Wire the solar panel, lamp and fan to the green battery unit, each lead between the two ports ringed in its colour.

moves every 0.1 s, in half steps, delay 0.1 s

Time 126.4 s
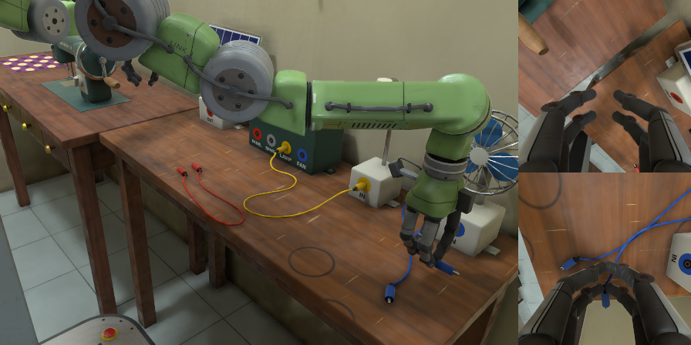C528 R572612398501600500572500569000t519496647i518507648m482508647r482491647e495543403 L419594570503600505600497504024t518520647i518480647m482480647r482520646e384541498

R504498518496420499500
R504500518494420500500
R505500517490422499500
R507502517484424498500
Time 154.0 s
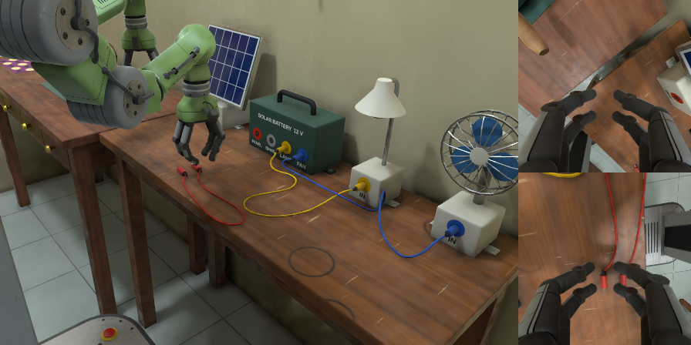C528 R469615488502600497417500445026t519479647i518521646m482521646r482480647e444555417 L419594570503600505600497504024t518520647i518480647m482480647r482520646e384541498

R510536489500492500500t500506500i500496500m500495500r500505500
R508538490
R502532494i500496500m500495500
R499526496501500498500t500503499m500497499r500503499
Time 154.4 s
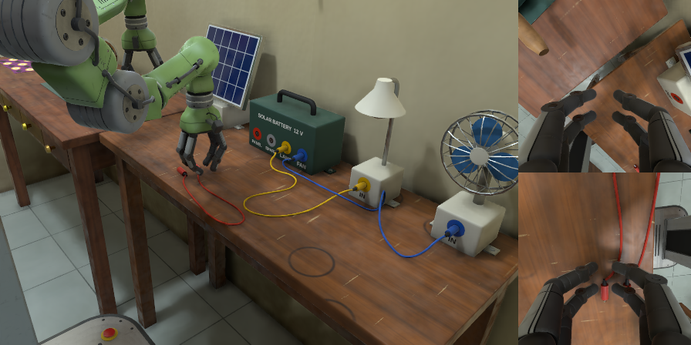C528 R470621487501600497419499442018t519484647i518518646m482517646r482483647e444556416 L419594571503600505600497504024t518520647i518480647m482480647r482520646e384541498

R499516497t500500499i500498500m500499500r500501500
R498508499
hold
Rt500499501r500499501
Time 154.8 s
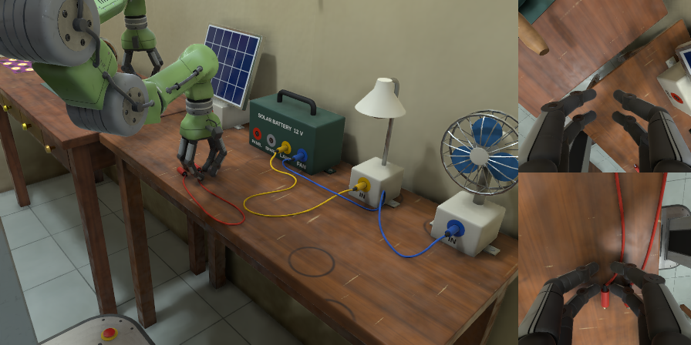C528 R470624487502600497419500442015t519485646i518516646m482515646r482486646e444557416 L419594570503600505600497504024t518520647i518480647m482480647r482520646e384541498

hold
Rt500502501i500498501m500499501r500501501
Rt500505500i500496501m500496501r500504501
Rt500506499i500495500
R499504496t500506499i500494499m500495500r500505500
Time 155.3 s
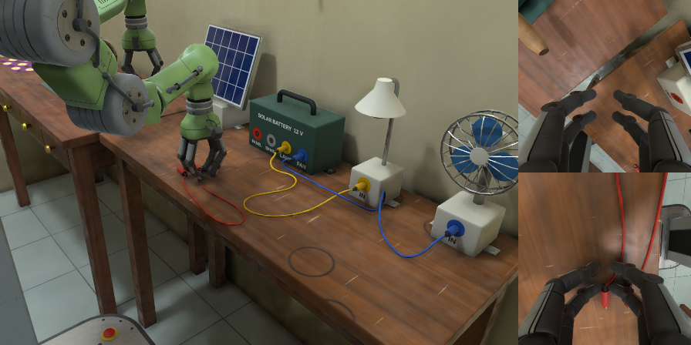C528 R470624487502600497419500442013t519486647i518514647m482515646r482486647e444557416 L419594570503600505600497504024t518520647i518480647m482480647r482520646e384541498

Rt500505500i500494500m500494500r500506500
Rt500504501i500495500m500494500r500506500
Rt500504500i500495500m500494500r500501500
Rt500505500i500494500m500498499
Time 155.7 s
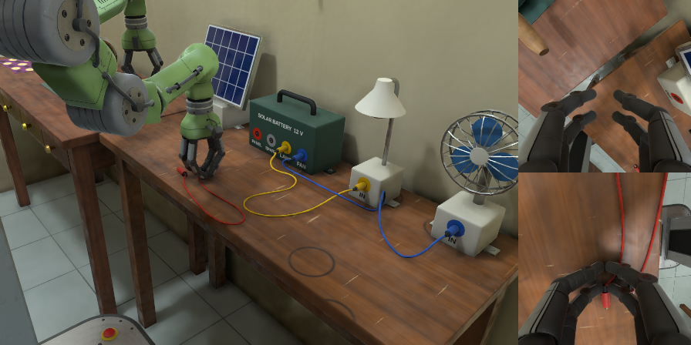C528 R470624487502600498419500442000t519493647i518508647m482511648r482490648e444557416 L419594571503600505600497504024t518520647i518480647m482480647r482520646e384541498

Rt500506499i500494499m500499499
Rt500506499i500493499
Rt500505497i500492496m500492497r500508497
Rt500508495i500487493m500486495r500513495e501490504
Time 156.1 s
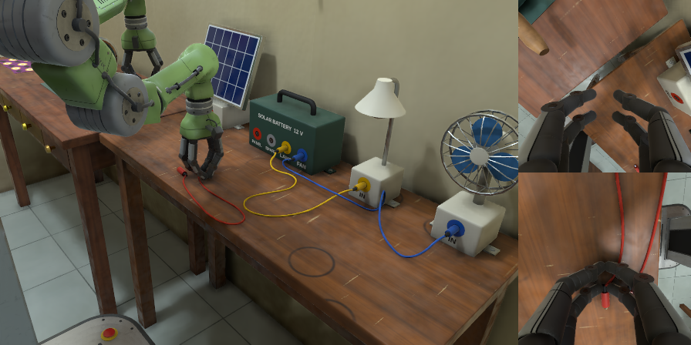C528 R470624487502600497419500442000t519495648i518507648m482511647r482489647e444557416 L419594571503600505600497504024t518520647i518480647m482480647r482520646e384541498

Rt500511494i500483491m500483493r500517493
hold
hold
R499498496
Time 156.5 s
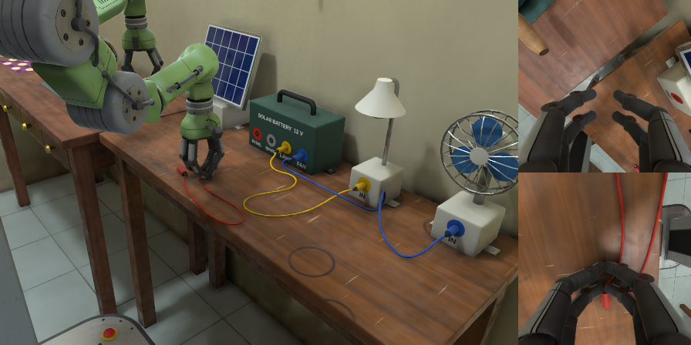C528 R470624487502600497419500442000t519495647i518506647m482509646r482491647e444557416 L419594571503600505600497504024t518520647i518480647m482480647r482520646e384541498

R499494496
R499486497
R499476497500502500500m500484493
R500468500504510499500
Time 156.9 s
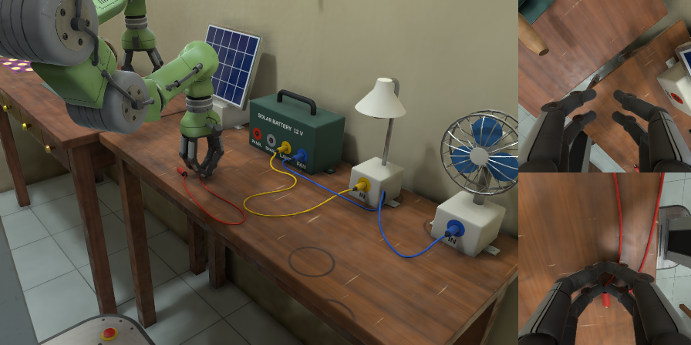C528 R470621486502600497418500442000t519495647i518506647m482509647r482491647e444556415 L419594571503600505600497504024t518520647i518480647m482480647r482520646e384541498

R504462506511522500500
R509462516520542498500
R512466526523558500500
R514474533521566501500
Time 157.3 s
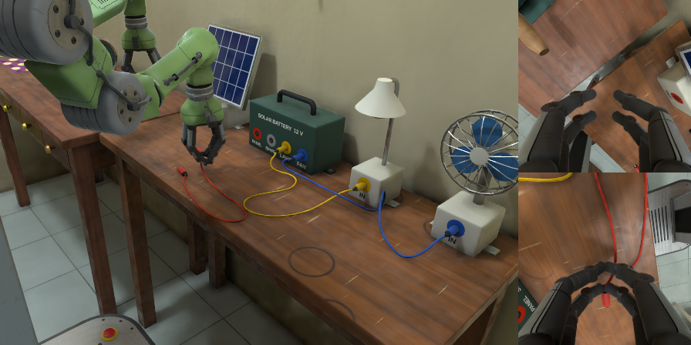C528 R472614489504600507407506463000t519495647i518506647m482508647r482491647e443556413 L419594570503600505600497504024t518520647i518480647m482480647r482520646e384541498

R516482538518568504500
R520490539510570508500
R521494541505570510500
R523498542500570511500
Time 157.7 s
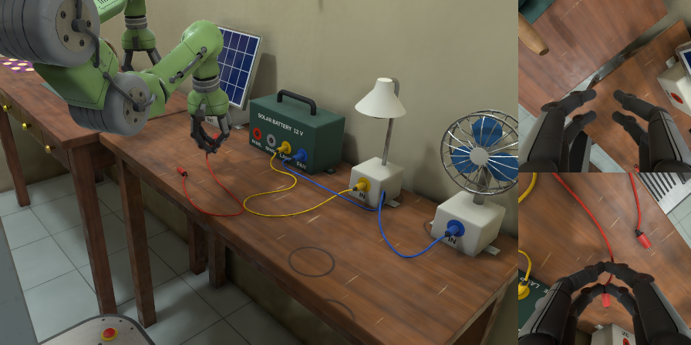C528 R476611498506599515401503516000t519495647i518506647m482508647r482491647e444557416 L419594570503600505600497504024t518520647i518480647m482480647r482520646e384541498

R525502543496570511500
R527506543489568513500
R527512543485564514500
R526514535483552511500
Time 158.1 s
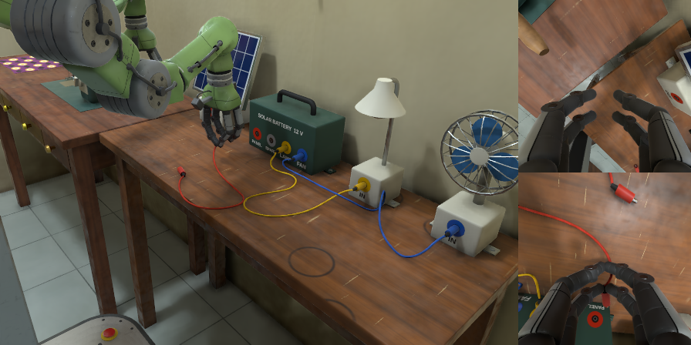C528 R482613509501600505426498568000t519495647i518506647m482508647r482491647e452554435 L419594571503600505600497504024t518520647i518480647m482480647r482520646e384541498

R522512523486536510500
R511504510492518506500
hold
hold
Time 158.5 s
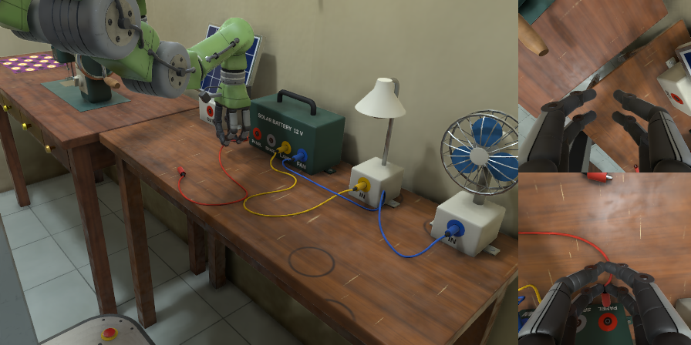C528 R485615513497600497439501579000t519495647i518506647m482508647r482491647e456551444 L419594571503600505600497504024t518520647i518480647m482480647r482520646e384541498

hold
hold
hold
R503502503506502496500
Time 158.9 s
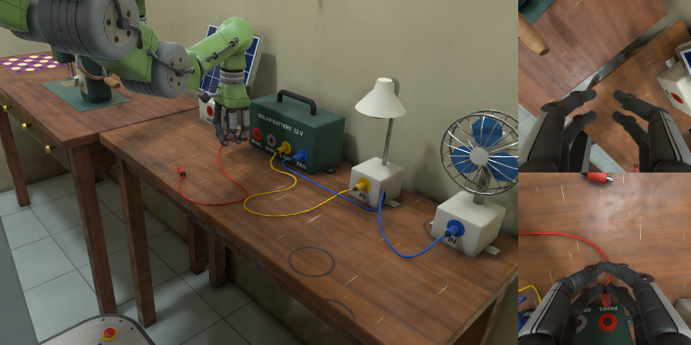C528 R485615513497600497439500579000t519495647i518506647m482508647r482491647e456551443 L419594570503600505600497504024t518520647i518480647m482480647r482520646e384541498

R506502506510506491500
R508500507511506487500
R508498507509506486500
R509498510
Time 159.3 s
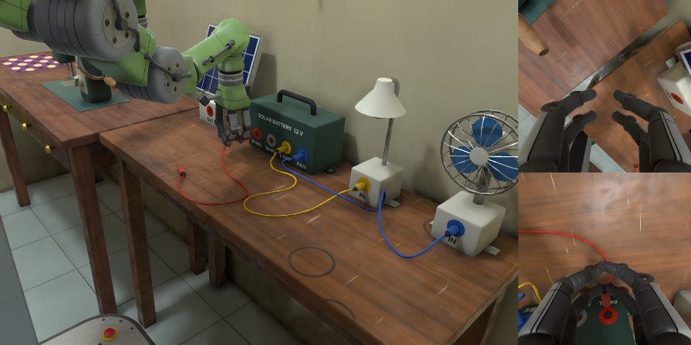C528 R487615515506600504442500582000t519495647i518506647m482508647r482491647e454553441 L419594570503600505600497504024t518520647i518480647m482480647r482520646e384541498

R511500510503502499500
R512500508
R509500505
R507498505
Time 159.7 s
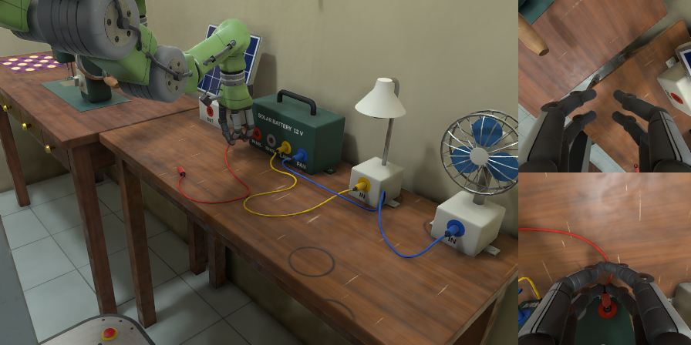C528 R490615517506600505443499582000t519495647i518506647m482508647r482491647e456552443 L419594571503600505600497504024t518520647i518480647m482480647r482520646e384541498

R506498502
hold
R503498499
hold
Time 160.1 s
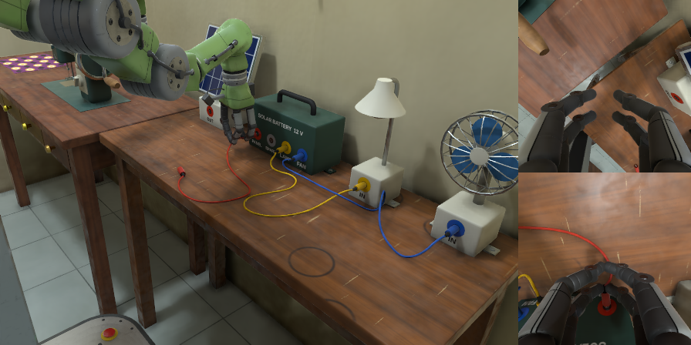C528 R490615518506600505443499582000t519495647i518506647m482508647r482491647e456552443 L419594570503600505600497504024t518520647i518480647m482480647r482520646e384541498

hold
R502496501
R506496502
R509496505
R512494508
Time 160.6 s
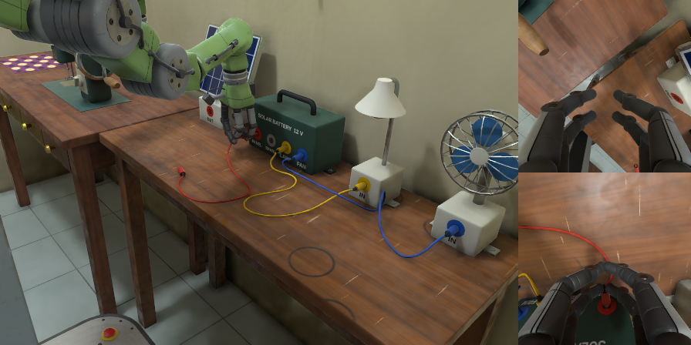C528 R491615518506600505443499582000t519495647i518506647m482508647r482491647e456552444 L419594571503600505600497504024t518520647i518480647m482480647r482520646e384541498

hold
hold
R506498502
hold
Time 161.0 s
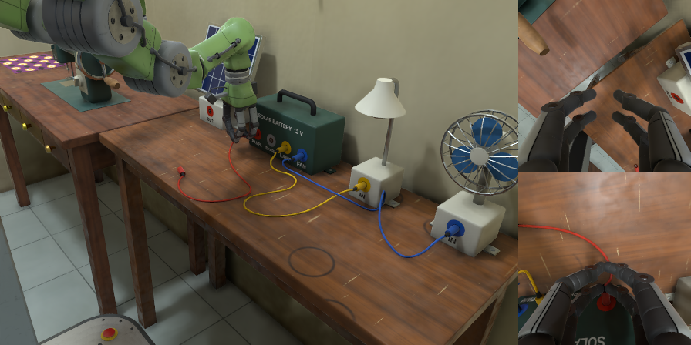C528 R492615519506600505443499582000t519495647i518506647m482508647r482491647e457551445 L419594571503600505600497504024t518520647i518480647m482480647r482520646e384541498

R504496501
R502496501
R497498497
R494498494
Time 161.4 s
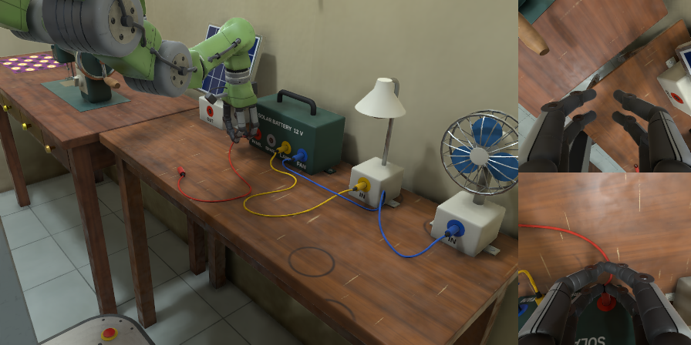C528 R492615519506600505443499582000t519495647i518506647m482508647r482491647e457551445 L419594570503600505600497504024t518520647i518480647m482480647r482520646e384541498

hold
hold
Re499492497
hold
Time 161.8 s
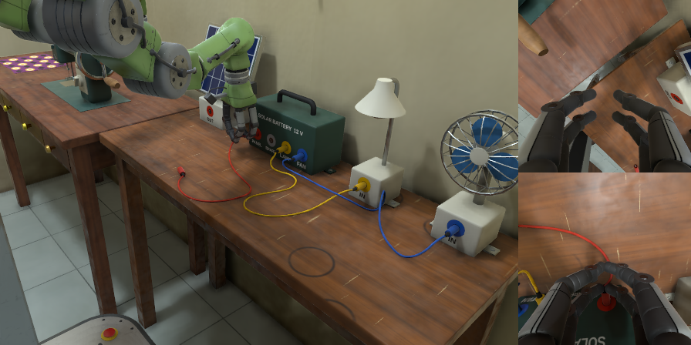C528 R492615519506600505443499582000t519495647i518506647m482508647r482491647e457551444 L419594571503600505600497504024t518520647i518480647m482480647r482520646e384541498

hold
hold
R499500497 L511500474500492500500
R501500498 L523502447500484500500
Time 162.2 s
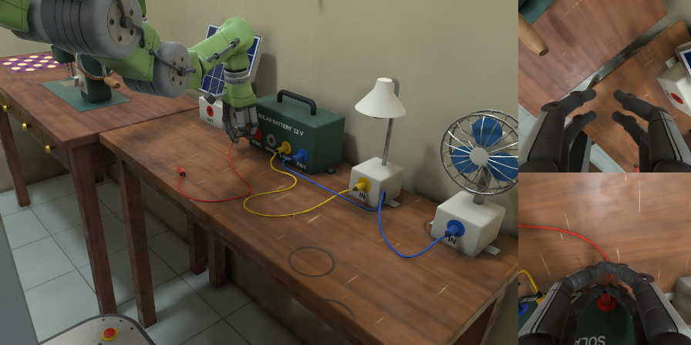C528 R491615519506600505443499582000t519495647i518506647m482508647r482491647e457551444 L419594571503600505600497504024t518520647i518480647m482480647r482520646e384541498

L539506427498474499500
R500494494 L556508420494464500500
R495476483 L570510423494454500500
R493458466t500510496i500485493m500486494r500514494 L578510430496448501500
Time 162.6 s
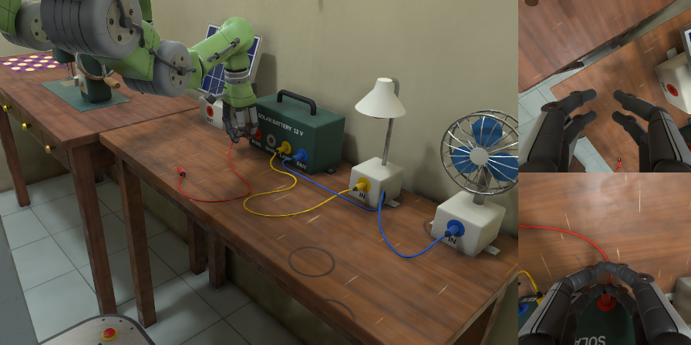C528 R491614518506600505443499582000t519495647i518506647m482505645r482495646e456551443 L429596555501600504596498528024t518520647i518480647m482480647r482520646e383544490

R500448439501500496500t500509496i500486494m500491496r500509496 L577508427496444499500
R513448415502500494500t500510495i500485493m500490495r500510495 L572508423496440499500
R523458404505500493500t500511495i500484492m500488494r500512494 L567508420496436499500
R533468401505500493500t500504498i500492497m500496499r500504499 L564510414496432499500
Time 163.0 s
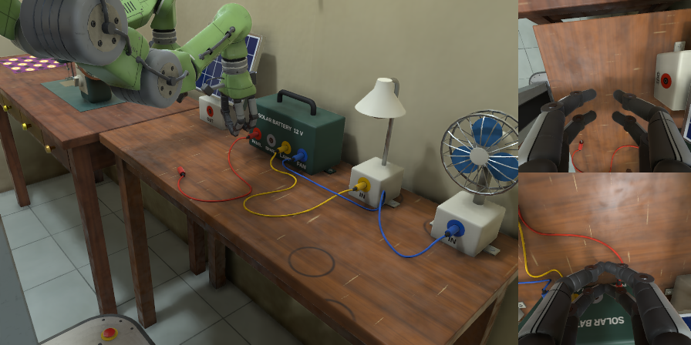C528 R493603504509599507443499582000t519495647i518506647m482505646r482494646e452554429 L445598538500600502575499566024t518520647i518480647m482480647r482520646e387547489

R535478406503500492500i500493497m500497499r500503499 L558510412498428499500
R536486415500500494500t500503498i500494497r500503498 L550512412498426499500
R533490425499500496500 L541512415499424497500
R530492432501500496500 L533512418499422497500
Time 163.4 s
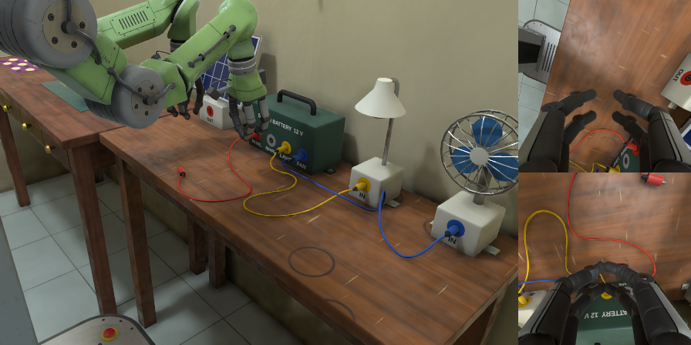C528 R501599485514599510443500582000t519494647i518506647m482506646r482493646e448555416 L458601519499600501530499595024t518520647i518480647m482480647r482520646e389552486

R531494430501500496500m500497498 L528512421499422497500
R534494423499500496500 L522510425499422497500
R541494415499502496500t500503498 L516510431498422499500
R544496412501502496500 L512512436498422499500
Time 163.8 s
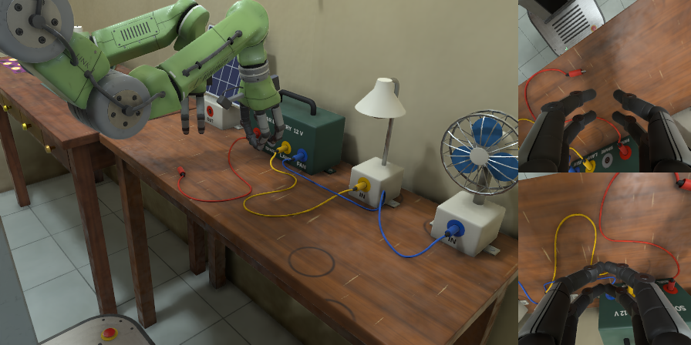C528 R508597468516598512443500582000t519494647i518506647m482506646r482493646e444555409 L464604502500600501471499596024t518520647i518480647m482480647r482520646e390556484

R537498426i500495498 L505514443499422497500
R526500445499500497500 L498512446499422497500
R512498472i500495498 L489512452496424499500
L484514456496424499500
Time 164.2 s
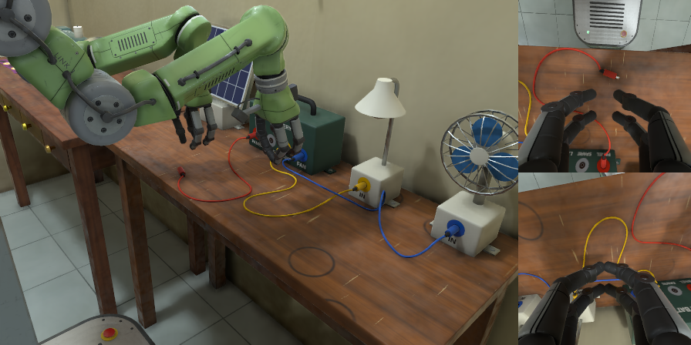C528 R516597454518598513443500582000t519494646i518506647m482506646r482493646e441555407 L465607489500600501423500564024t518520647i518480647m482480647r482520646e389559482

R498498499 L482516460498422499500
Ri500496498 L483518464496422499500
Rr500503499 L485520471496422501500
Rt500503499e498490499 L486520478496424501500
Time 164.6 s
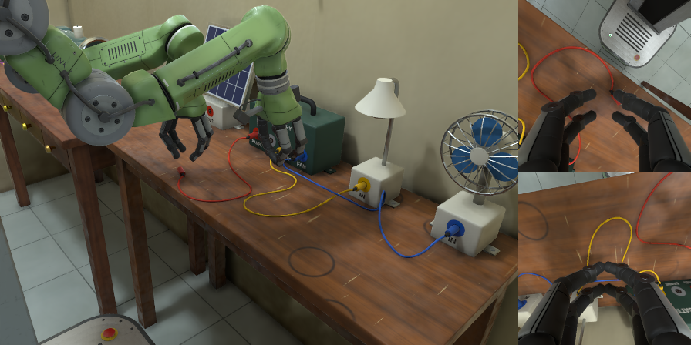C528 R516597454518598512443501582000t519494646i518506647m482506646r482493646e441555407 L461611481501600499401501510024t518520647i518480647m482480647r482520646e385563481

Rt500502499 L492518487496438501500
L494514494496458501500
Rt500503498 L497508497498478499500
Rt500503498i500496498
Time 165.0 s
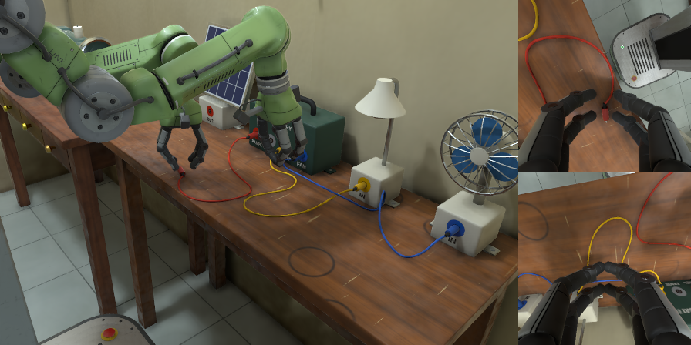C528 R516597454518598512443501582000t519493646i518506647m482506646r482493646e441554407 L460615478501600496405500470024t518520647i518480647m482480647r482520646e383564481

hold
L498498499498500499500
hold
Rt500502499 L497500501500500500500
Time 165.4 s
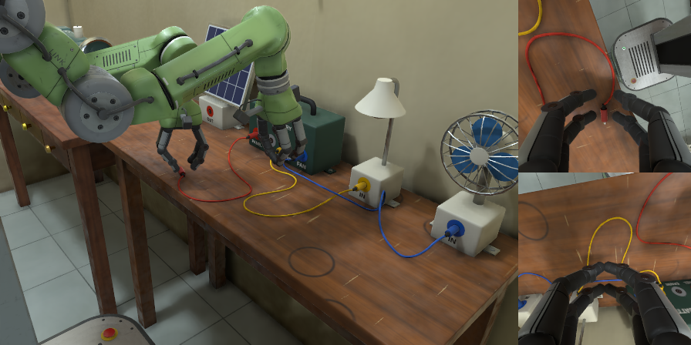C528 R516597454518598512443501582000t519494646i518506647m482506646r482493646e441554407 L460615478501600496405500468024t518520647i518480647m482480647r482520646e383564481

hold
L498498499
hold
R497498501
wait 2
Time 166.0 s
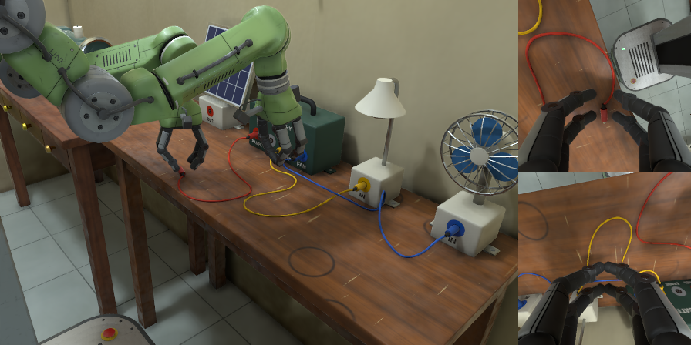C528 R516597454518598512443501582000t519493646i518506646m482506646r482493646e441554407 L460615478501600496405500468024t518520647i518480647m482480647r482520646e383564481

hold
L500516506492488497500t500499500i500502500m500502500r500499500
L500532511486480493500t500495499i500507498m500507498r500494498
L499536510489486494500t500498500i500502500m500502500r500498500
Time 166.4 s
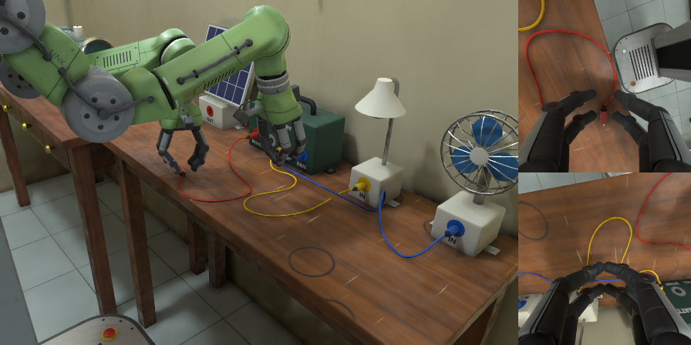C528 R516597454518598512443501582000t519493646i518506646m482506646r482493646e441554407 L460617479503600492407500463022t518519647i518481647m482481647r482519646e383564481

L499532504t500498499i500503499m500503499r500497499
L498526499t500495498i500507498m500507498r500493498
Rr500504499 L498516499t500500501i500499501m500499501r500500501
L498508499t500501501i500498501m500498501
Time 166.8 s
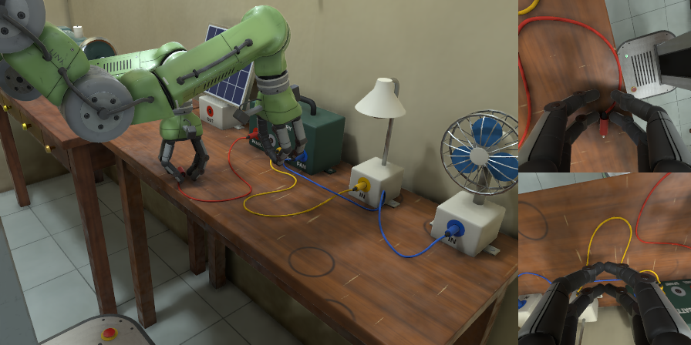C528 R516597454518598512443501582000t519493646i518506646m482506646r482493646e441554407 L460624480505599489409500459011t518514645i518487645m482487645r482513645e381566481

hold
Rr500504498 Lm500496501r500504501
Lm500495501
Lt500497500i500503500m500500501r500501501
Lt500495500i500505500m500502501r500498501
hold
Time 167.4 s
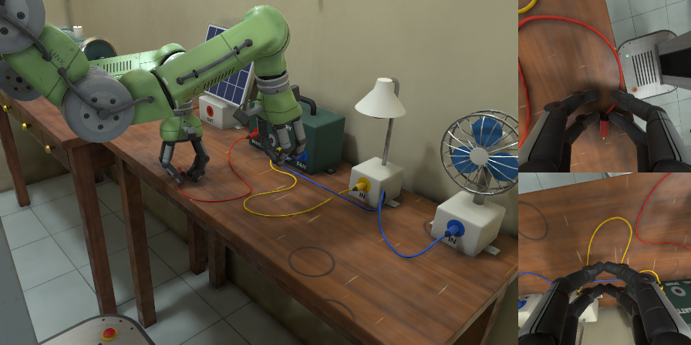C528 R516597454518598512443501582000t519493646i518506646m482506646r482493646e441554407 L461624480505599490409500459017t518516647i518484647m482485645r482515645e381566481

Lt500495500i500505500m500503501r500497501
Lt500495500i500505500m500504500r500496500
Lt500495500i500505500m500505500r500496500
Lt500495500i500505500m500505500r500495500
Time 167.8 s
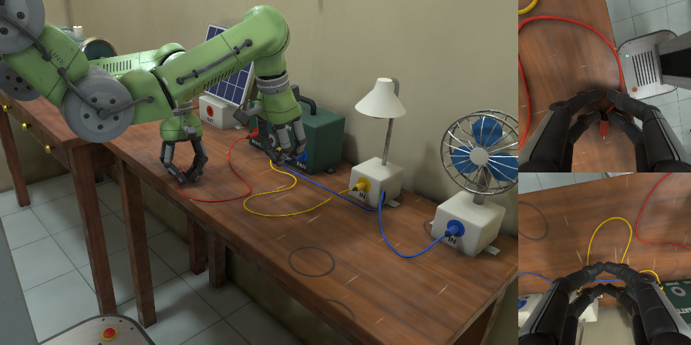C528 R516597454518598512443501582000t519493646i518506646m482506646r482493646e441554407 L461624480505599490409500459003t518509647i518490647m482488647r482512646e381566481

Lt500495500i500505500m500505500r500496500
Lt500495500i500505500m500499500r500495500
Lt500494500i500506500m500499500r500494500
Rr500503499 Li500508499
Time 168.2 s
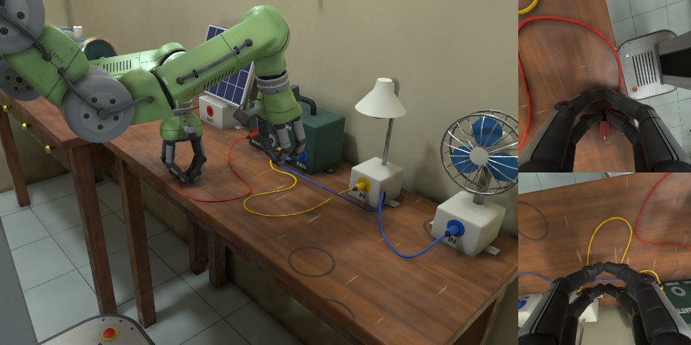C528 R516597454518598512443501582000t519493646i518506646m482506646r482493646e441554407 L461624480505599490409500459000t518506647i518492648m482490647r482511647e381566481

Lr500494500
Lr500493499
Ri500497498 Li500507497
Lm500502499r500497499
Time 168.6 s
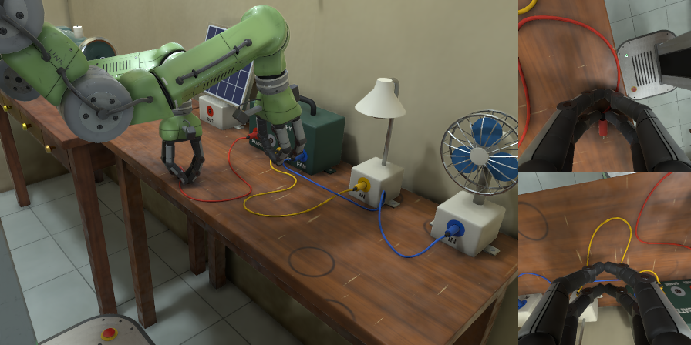C528 R516597454518598512443501582000t519493646i518506646m482506646r482493646e441554407 L460624480505599490409500459000t518505649i518493649m482488647r482508647e381566481

Lt500491496i500512495m500508497r500493497
Lt500488494i500517492m500513495r500488494
Lt500485493i500521490m500515494r500484493
Lt500486493m500515494r500485493
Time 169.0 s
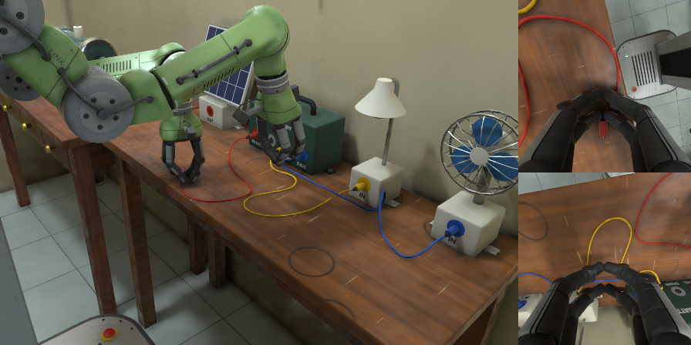C528 R516597454518598512443501582000t519493646i518506646m482506646r482493646e441554407 L460624480505599490409500459000t518504648i518493649m482489647r482507647e381566481

L498502499m500514494
L498500499
L498496499
L498492499
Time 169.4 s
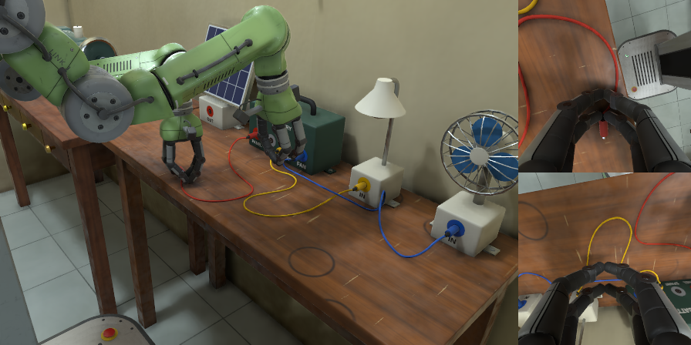C528 R516597454518598512443501582000t519493646i518506646m482506646r482493646e441554407 L460624480505599490409500459000t518504648i518493649m482489647r482507647e381566481

L498486499
L498484499
L498484499
hold
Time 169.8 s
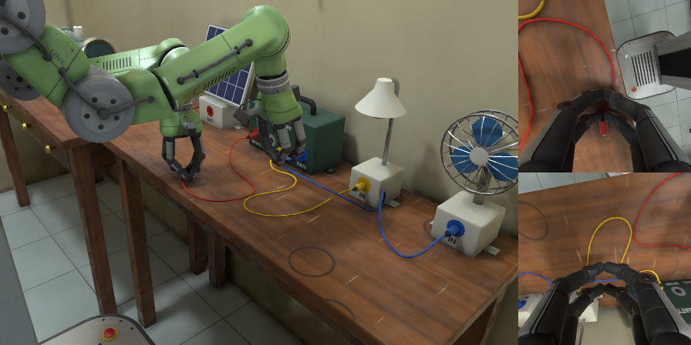C528 R516597454518598512443501582000t519493646i518506646m482506646r482493646e441554407 L461621480505599489409500459000t518504648i518493649m482489647r482506647e381565481

hold
hold
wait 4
L495484502501502496500
L494470506505504493500
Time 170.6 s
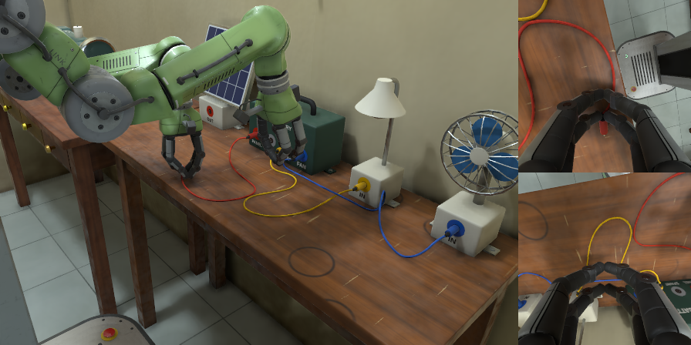C528 R516597454518598512443501582000t519493646i518506646m482506646r482493646e441554407 L460620480505599489409500460000t518504648i518493649m482489647r482506647e380565481

L492468512506510489500
L490472518509514486500
L489476524512514485500
L486478529511516487500
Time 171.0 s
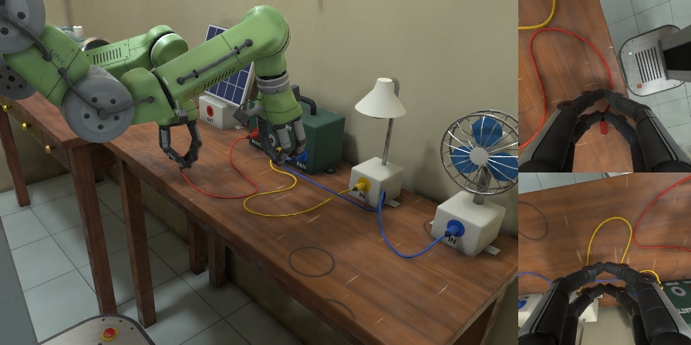C528 R516597454518598512443501582000t519493646i518506646m482506646r482493646e441554407 L459613483514599494406511467000t518504648i518493649m482489647r482506646e374565481

L484480533513518488500
L483482536515520486500
L483484543515524486500
Ri500496499 L479486552519526490500
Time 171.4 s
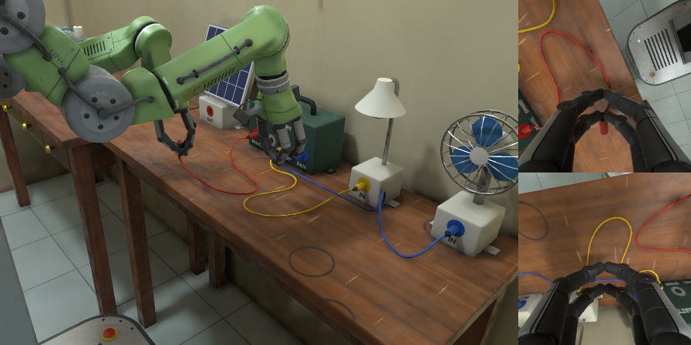C528 R516597454518598512443501582000t519493646i518506646m482506646r482493646e441554407 L456609491523597501404523483000t518504648i518493649m482489647r482506646e366564479

L476486568522532491500
L473486582526538492500
L472490590528540499500
L472496596529542508500
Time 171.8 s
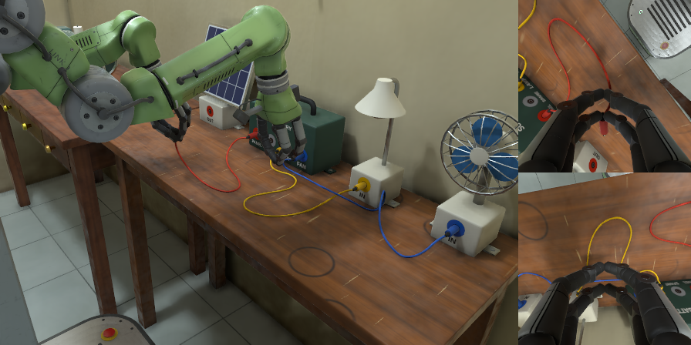C528 R516597454518598512443501582000t519493646i518506646m482506646r482493646e441554407 L451606508531595510405530513000t518504648i518493649m482489647r482506646e361563475

R498500499 L477500600526542516500
L483506602521542524500
L489510602515542537500
L496516601509542548500
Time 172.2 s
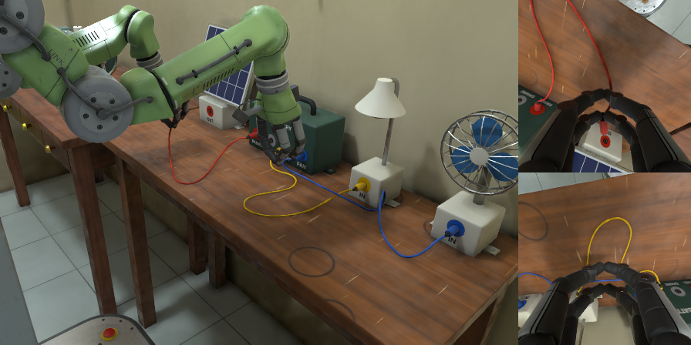C528 R516597454518598512443501582000t519493646i518506646m482506646r482493646e441554407 L447607530522596517412512547000t518504648i518493649m482489647r482506646e373563479

L507522596499540557500
L517526584495534562500
L523522561494524553500
L523516536494514540500
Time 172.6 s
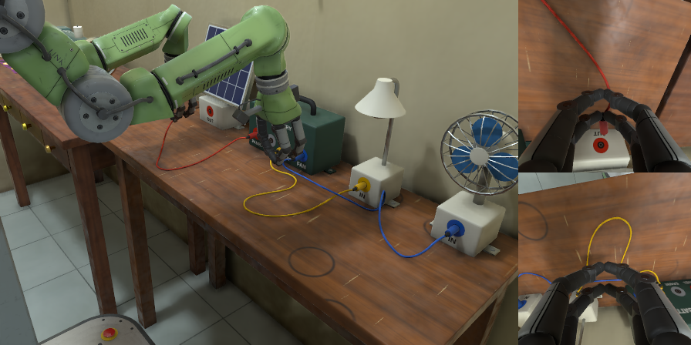C528 R516597454518598512443501582000t519493646i518506646m482506646r482493646e441554407 L448613550486598514431480570000t518504648i518493649m482489647r482506646e397558497

L514506514496506522500
L504498501500502506500
hold
hold
